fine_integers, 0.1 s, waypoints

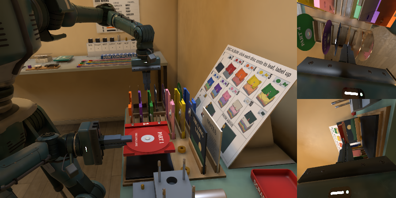R 389 25 91, 94 35 0, 0 1 -100, 0. L 340 364 121, 1 0 -100, -94 -35 0, 0. Base. Camera 603 -435 421, -28 88 -39, 96 29 -5
38891,2514,9099,-13516,9426,-9329,15,33998,36449,12138,25844,-17857,127,16,0,0,0

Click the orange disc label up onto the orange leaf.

38856,2571,6263,-13503,9417,-9327,0,34017,36462,16329,25864,-17870,173,15,-2,-7,0
